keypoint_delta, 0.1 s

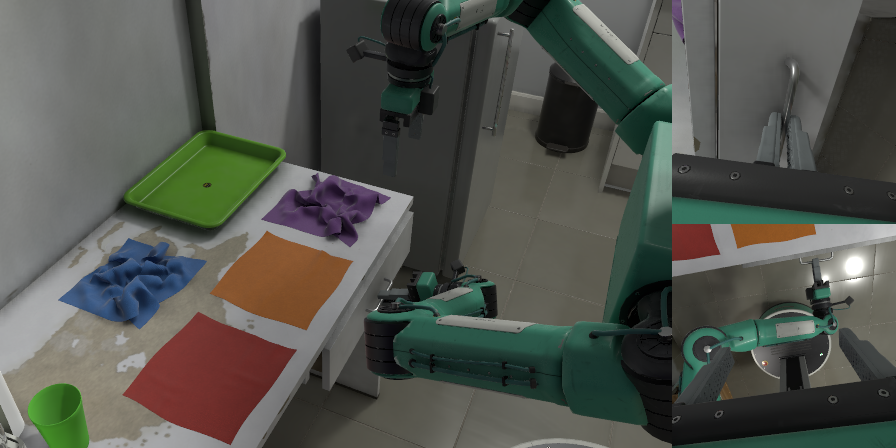R 111 571 912, 0 100 0, 40 0 92, 110. L 114 1025 1036, -86 35 38, 32 94 -14, 8. Base. Camera 1692, 0 62 78, 100 -1 0

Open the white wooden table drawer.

R500500500500500500500500500 L527499489498493501503507499 B500500500
